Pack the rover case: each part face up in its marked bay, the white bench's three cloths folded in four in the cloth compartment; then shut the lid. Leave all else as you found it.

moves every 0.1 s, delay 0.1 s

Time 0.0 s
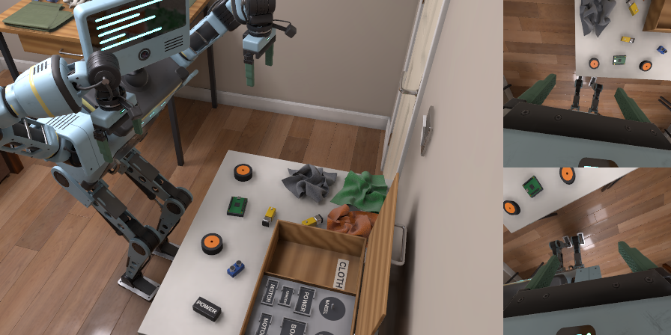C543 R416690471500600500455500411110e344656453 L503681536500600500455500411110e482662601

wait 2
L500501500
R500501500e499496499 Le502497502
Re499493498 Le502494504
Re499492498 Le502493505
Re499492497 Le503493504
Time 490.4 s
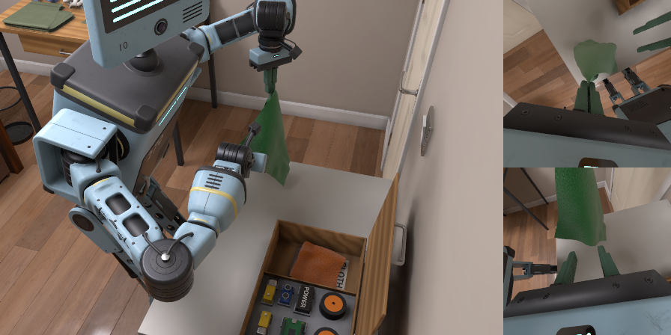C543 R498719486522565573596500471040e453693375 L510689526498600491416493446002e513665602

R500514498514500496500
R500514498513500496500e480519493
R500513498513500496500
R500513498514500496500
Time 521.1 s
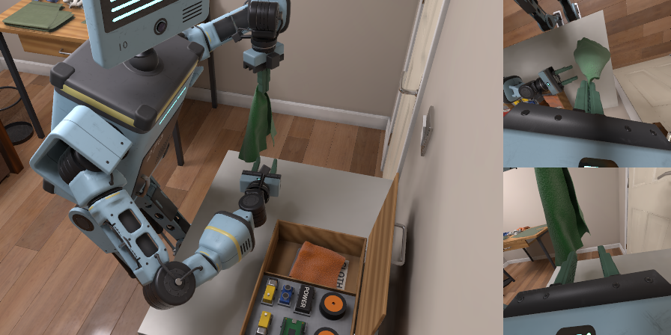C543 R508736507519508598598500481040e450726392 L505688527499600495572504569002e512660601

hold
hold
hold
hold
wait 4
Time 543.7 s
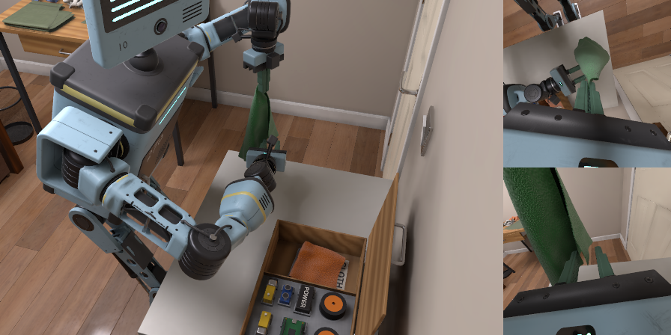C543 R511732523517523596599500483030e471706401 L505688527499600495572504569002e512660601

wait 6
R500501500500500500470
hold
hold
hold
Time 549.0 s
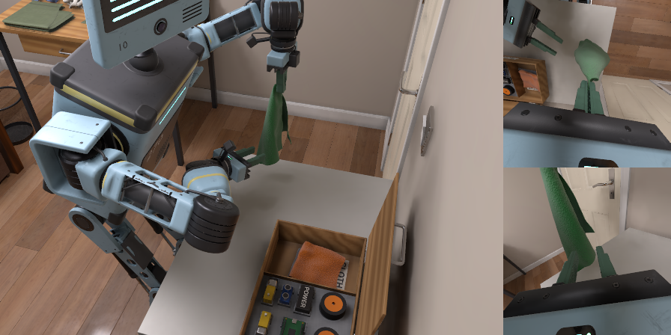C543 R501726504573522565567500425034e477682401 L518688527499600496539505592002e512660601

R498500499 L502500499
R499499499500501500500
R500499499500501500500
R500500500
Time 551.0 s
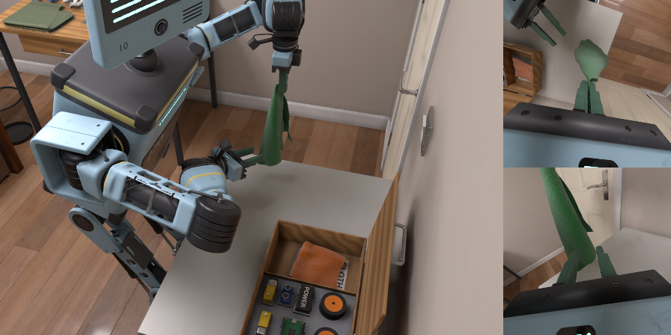C543 R501726504575523562563500423034e477683401 L519688526498600495519505598002e512659601

L500500500500482501500
L500500500500480501500
L500500500500477501500
L500500500500475501500
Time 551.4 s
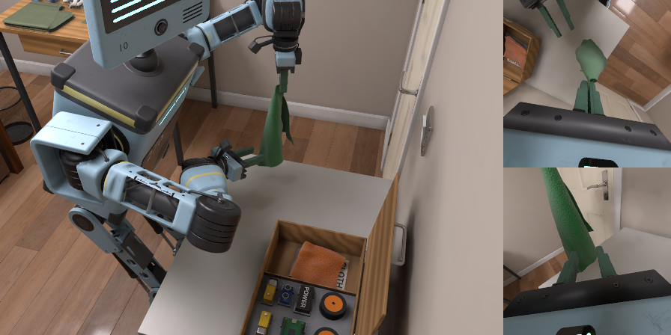C543 R501726504575523562563500423034e477683401 L519688526499600495490505599002e511658602

L500500500500473501500e497494502
L500500500500471502500
L500500500500469502500
L500500500501466502500
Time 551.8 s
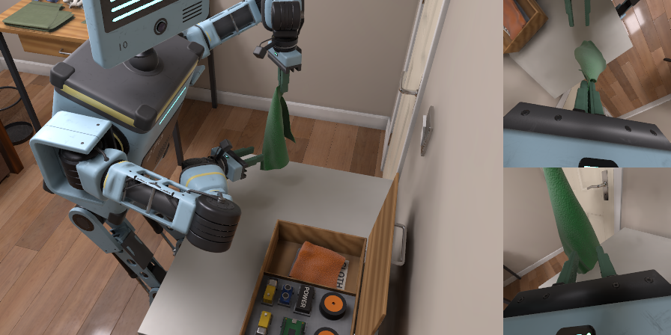C543 R501726504575523562563500423034e477683402 L519688526499600495449504586002e510656602

L500499500501463502500e498494501
L500500499500461502500
L500500500500459502500e497494502
L500500500500457503500
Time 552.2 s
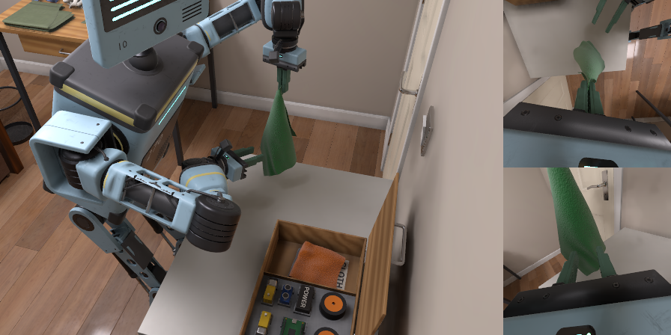C543 R501726504575523562563500423034e477683402 L519689526499600495410501544002e510654603

L500499500500454503500e496492502
L500500500501452503500
L500500500501450503500
L500500500500448502500e495490502
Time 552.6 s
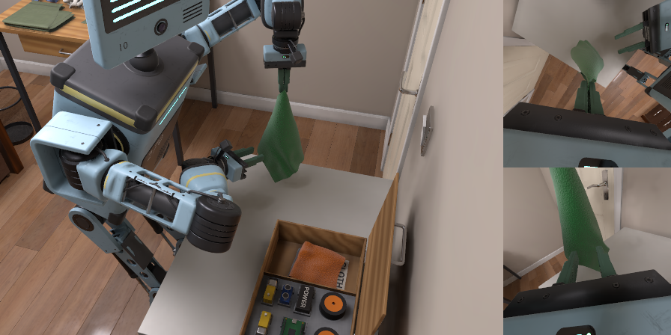C543 R501726504575523562563500423034e477683402 L519688526498600495401498484002e509651603

L500500500500447502500
L499500500500448503500
L500500500500450503500
L500500500500452503500e495491502
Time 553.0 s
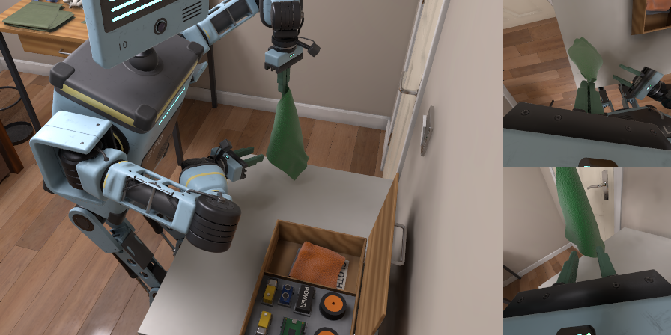C543 R501726504575523562563500423034e477683402 L519688526499600495450495413002e507648604

L500500500500454503500
L500500500500456502500
L500500500500459502500
L500499500500461502500e496492500
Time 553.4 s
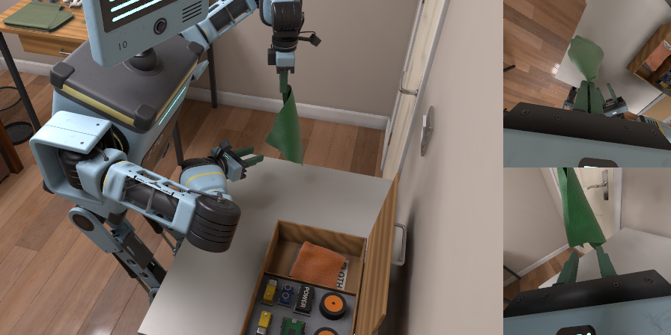C543 R501726504575523562563500423034e477683402 L519689526499600495517495402002e505645604

L500500500500463502500
L500500500500465502500
L500500500500468502500
L500500500501471502500
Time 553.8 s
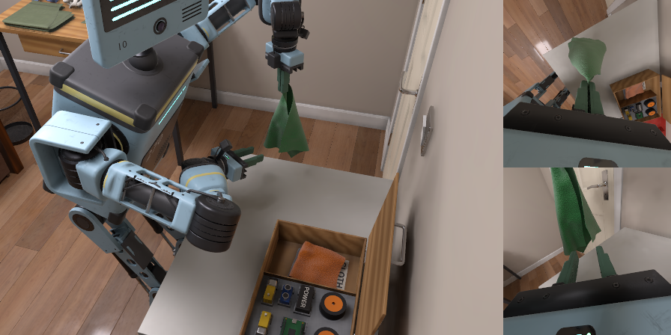C543 R501726504575523562563500423034e477683402 L519688526499600495566497425002e504642604

L500500500501473501500e497493498
L500499500500475501500
L500500500500477501500
L500500500500479501500
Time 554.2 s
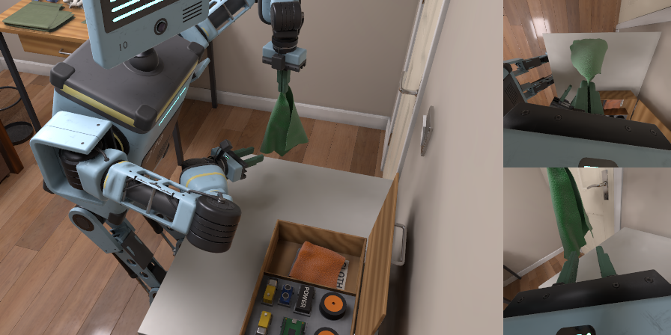C543 R501726504575523562563500423034e477683402 L519688526499600495590499457002e503640604

L500500500500482501500
L500500500500484501500
L500500500500486501500e497494499
L500500500500489501500
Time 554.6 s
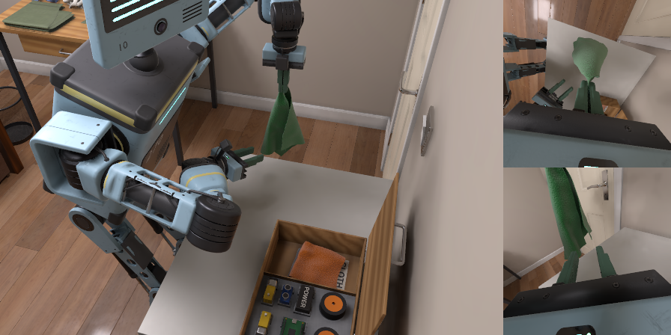C543 R501726504575523562563500423034e477683402 L519689526499600495599501483002e502638604

L500500500500491500500
L500500500500493500500
L500500500500496500500
L500500500500497500500
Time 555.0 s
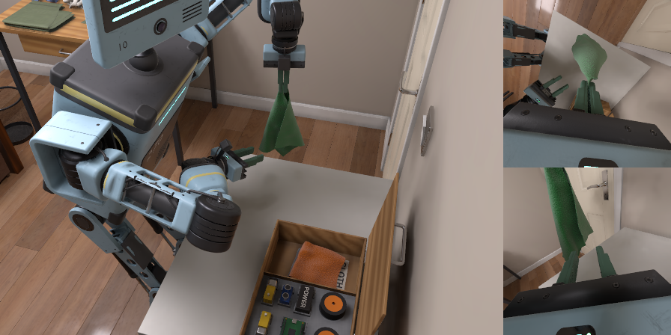C543 R501726504575523562563500423034e477683402 L519688526499600495600501496002e501638604

hold
hold
hold
hold
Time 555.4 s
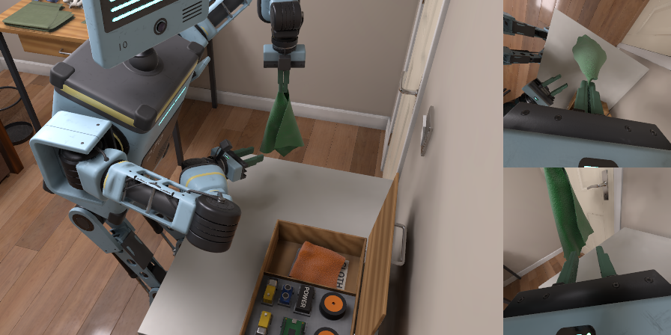C543 R501726504575523562563500423034e477683402 L519688526499600495600501498002e501637604

hold
hold
hold
hold
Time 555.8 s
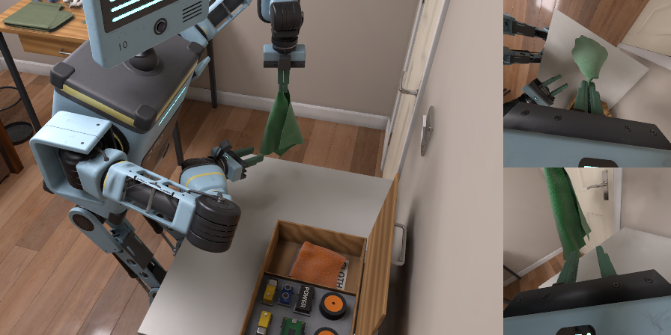C543 R501726504575523562563500423034e477683402 L519688526499600495600501498002e501637604

hold
hold
hold
hold
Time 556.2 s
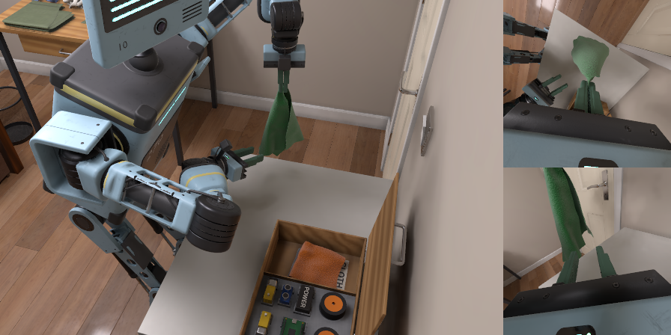C543 R501726504575523562563500423034e477683402 L519688526499600495600501498002e501637604

hold
hold
hold
hold
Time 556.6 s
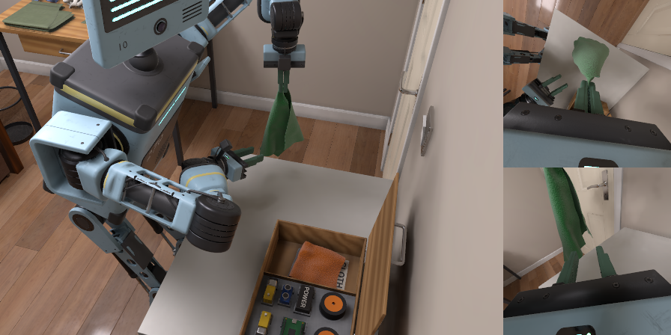C543 R501726504575523562563500423034e477683402 L519688526499600495600501498002e501638604

hold
hold
hold
hold
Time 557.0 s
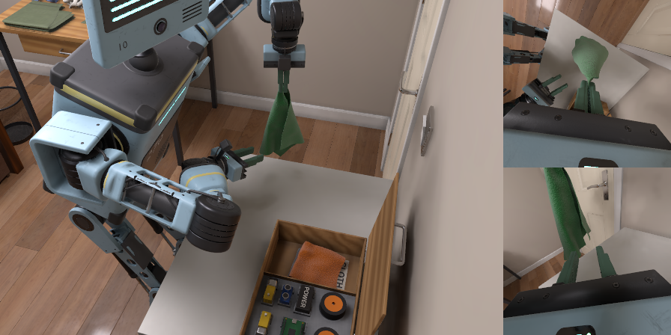C543 R501726504575523562563500423034e477683402 L519688526499600495600501498002e501638604

hold
hold
hold
hold
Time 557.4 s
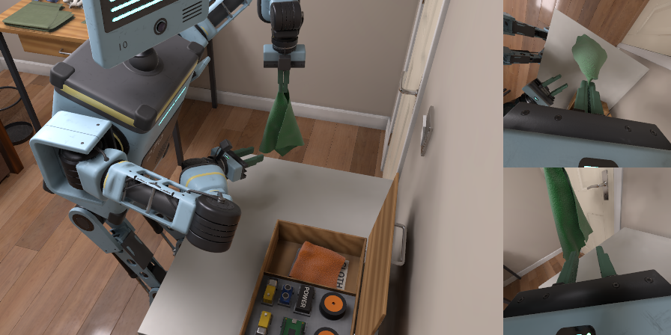C543 R501726504575523562563500423034e477683402 L519688526499600495600501498002e501637604

hold
hold
hold
hold
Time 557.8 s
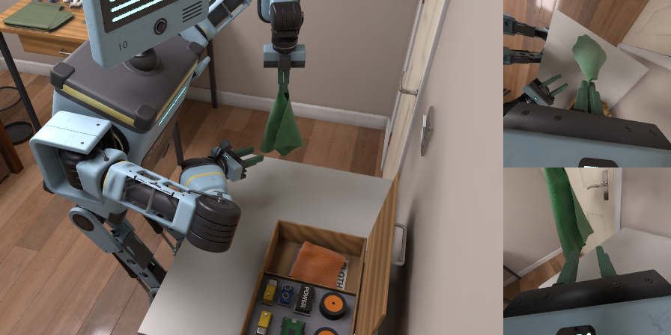C543 R501726504575523562563500423034e477683402 L519688526499600495600501498002e501637604

hold
hold
hold
hold
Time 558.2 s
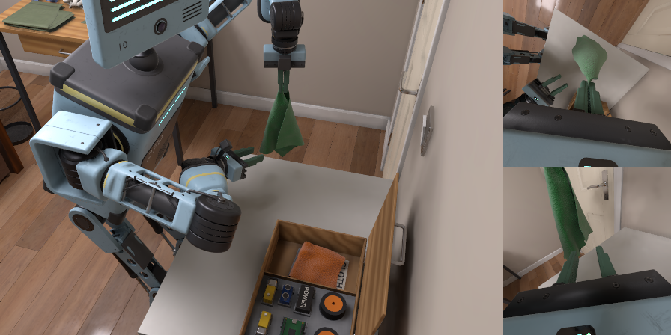C543 R501726504575523562563500423034e477683402 L519688526499600495600501498002e501637604

hold
hold
hold
hold
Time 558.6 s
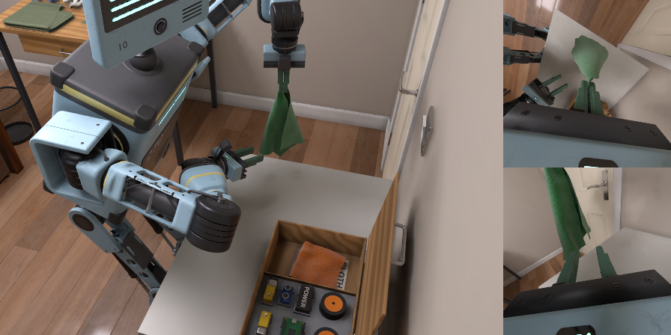C543 R501726504575523562563500423034e477683402 L519688526499600495600501498002e501637604

hold
hold
hold
hold
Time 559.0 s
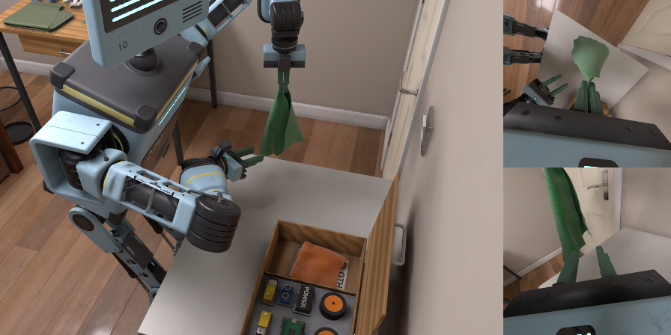C543 R501726504575523562563500423034e477683402 L519688526499600495600501498002e501637604

hold
hold
hold
hold
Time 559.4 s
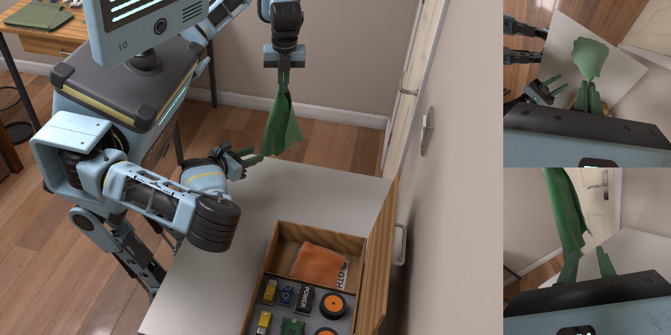C543 R501726504575523562563500423034e477683402 L519688526499600495600501498002e501637604

hold
hold
hold
hold
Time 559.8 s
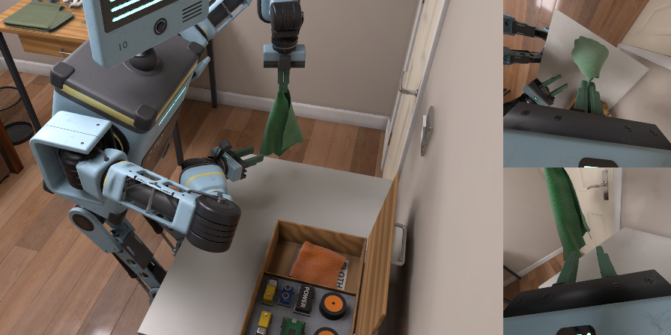C543 R501726504575523562563500423034e477683402 L519688526499600495600501498002e501637604

hold
hold
hold
hold
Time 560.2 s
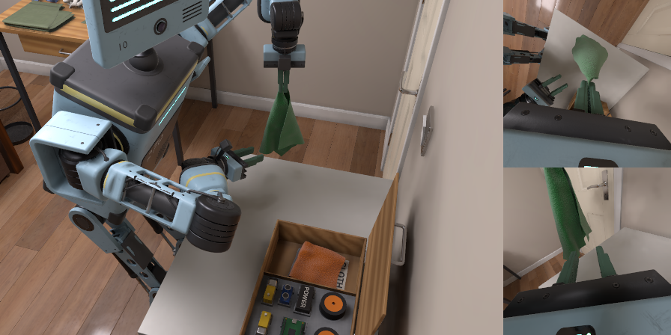C543 R501726504575523562563500423034e477683402 L519688526499600495600501498002e501637604

hold
hold
hold
hold
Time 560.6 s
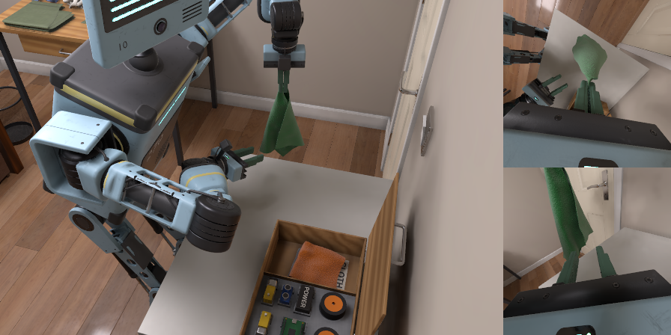C543 R501726504575523562563500423034e477683402 L519688526499600495600501498002e501637604

hold
hold
hold
hold
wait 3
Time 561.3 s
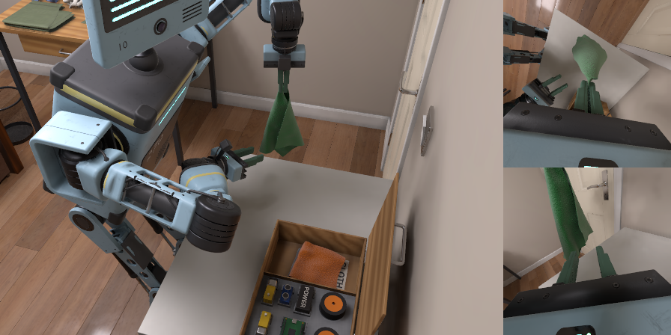C543 R501726504575523562563500423034e477683402 L519688526499600495600501498002e501637604

hold
hold
hold
hold
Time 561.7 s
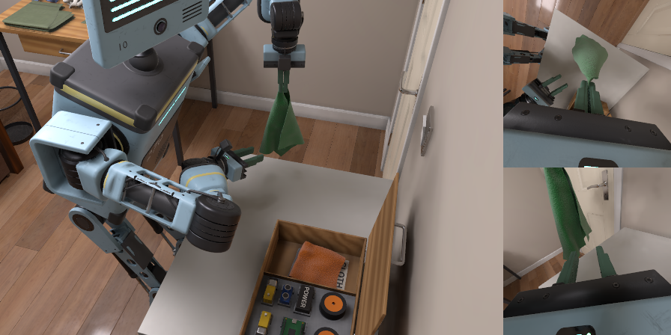C543 R501726504575523562563500423034e477683402 L519688526499600495600501498002e501637604

hold
hold
hold
hold
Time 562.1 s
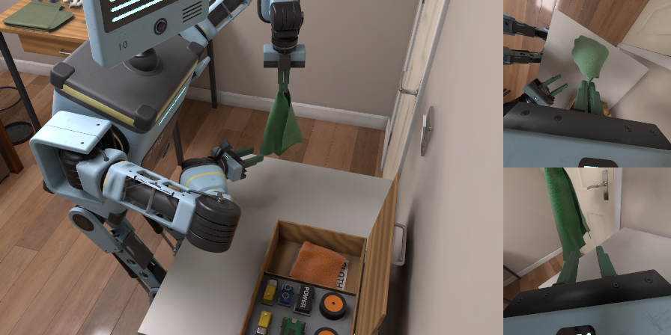C543 R501726504575523562563500423034e477683402 L519688526499600495600501498002e501637604

hold
hold
hold
hold
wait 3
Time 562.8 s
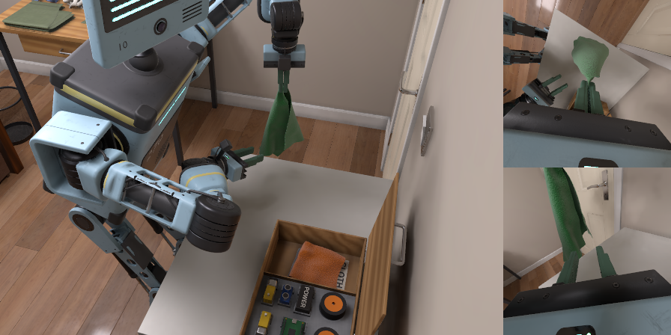C543 R501726504575523562563500423034e477683402 L519688526499600495600501498002e501637604

hold
hold
hold
hold
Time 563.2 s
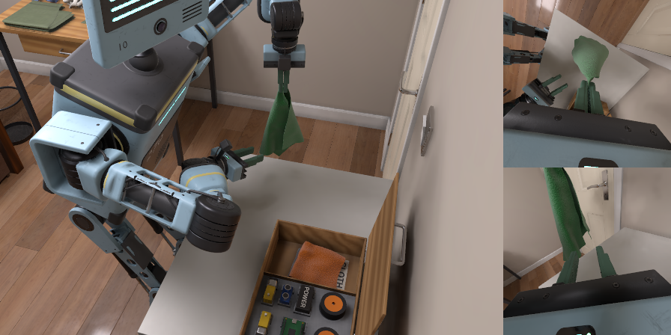C543 R501726504575523562563500423034e477683402 L519688526499600495600501498002e501637604

hold
hold
hold
hold
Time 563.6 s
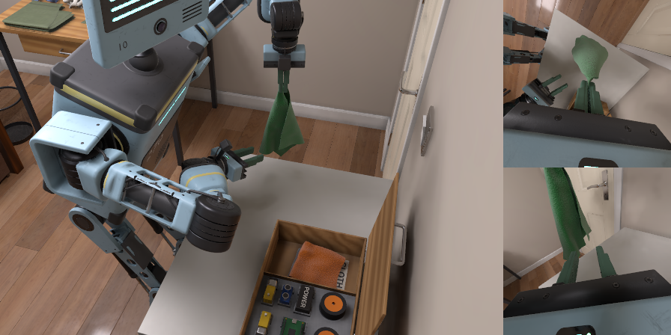C543 R501726504575523562563500423034e477683402 L519688526499600495600501498002e501637604

hold
hold
hold
hold
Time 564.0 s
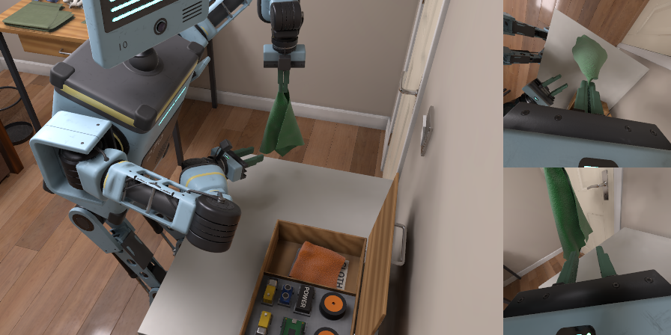C543 R501726504575523562563500423034e477683402 L519688526499600495600501498002e501637604

hold
hold
hold
hold
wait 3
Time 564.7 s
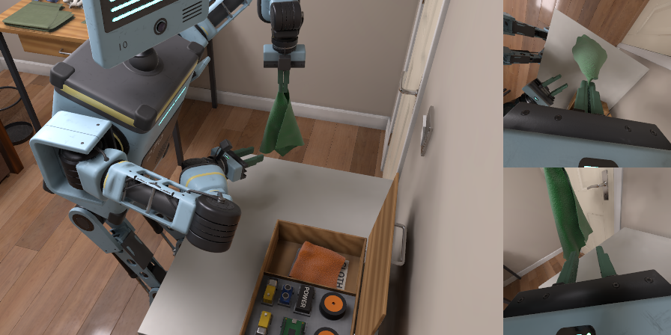C543 R501726504575523562563500423034e477683402 L519688526499600495600501498002e501637604

hold
hold
hold
hold
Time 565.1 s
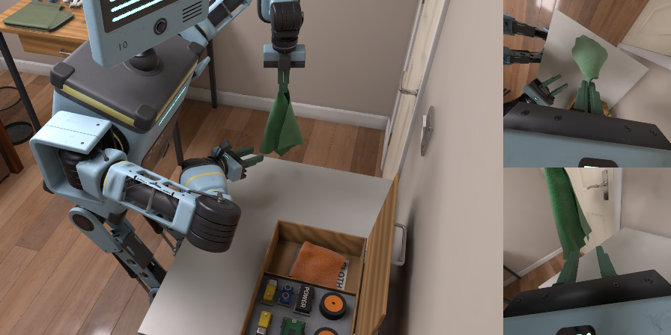C543 R501726504575523562563500423034e477683402 L519688526499600495600501498002e501637604

hold
hold
hold
hold
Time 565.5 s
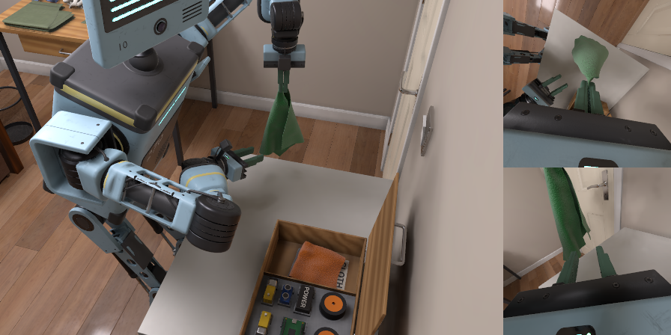C543 R501726504575523562563500423034e477683402 L519688526499600495600501498002e501637604

hold
hold
hold
hold
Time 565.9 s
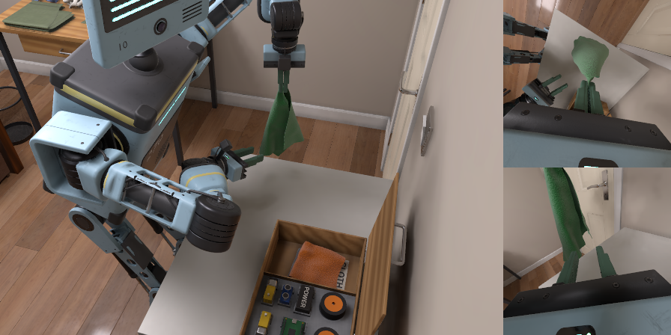C543 R501726504575523562563500423034e477683402 L519688526499600495600501498002e501637604

hold
hold
hold
hold
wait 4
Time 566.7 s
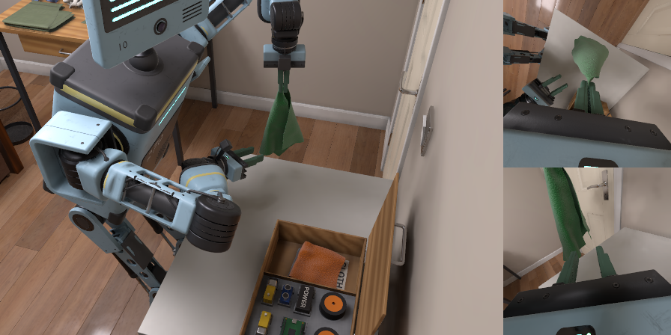C543 R501726504575523562563500423034e477683402 L519688526499600495600501498002e501637604

hold
hold
hold
hold
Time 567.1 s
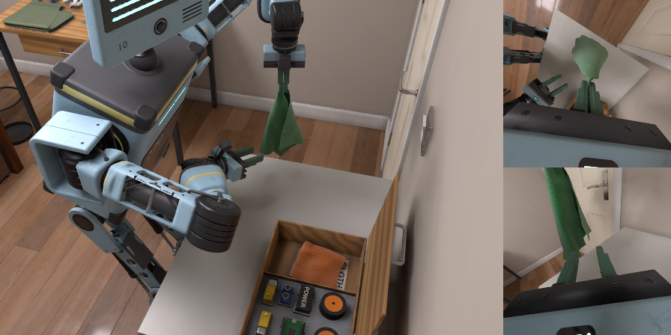C543 R501726504575523562563500423034e477683402 L519688526499600495600501498002e501637604

hold
hold
hold
hold
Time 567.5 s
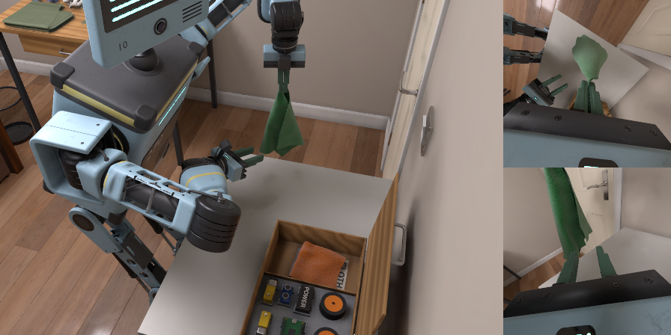C543 R501726504575523562563500423034e477683402 L519688526499600495600501498002e501637604

hold
hold
hold
hold
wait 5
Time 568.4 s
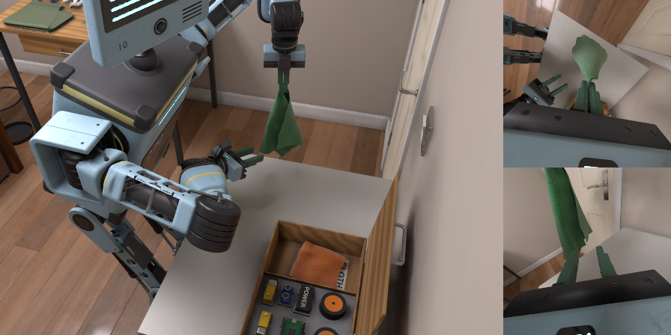C543 R501726504575523562563500423034e477683402 L519688526499600495600501498002e501637604

hold
hold
hold
hold
